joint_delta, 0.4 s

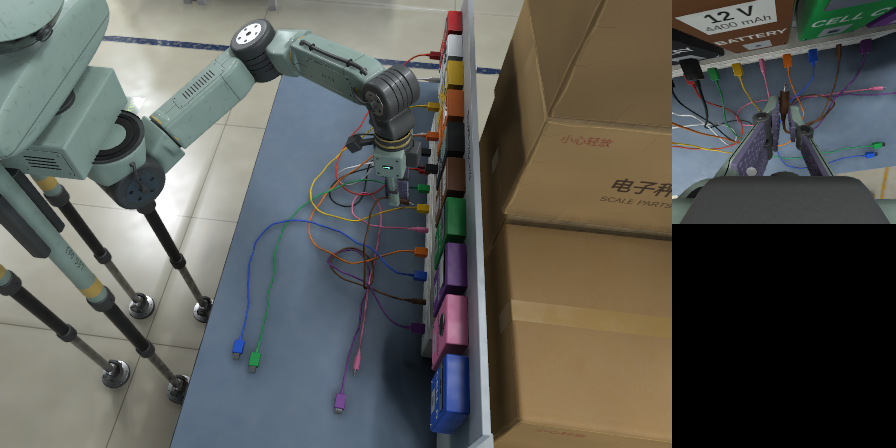R joints -54 107 73 93 -105 -99 -33, 755 34 216, 13 -3 -99, -17 -99 1, 11. Torso joints 616. Base. Camera 718 -568 975, -7 56 -82, 99 13 0

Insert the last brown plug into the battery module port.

R529483547440545522452490 T501 B500500500
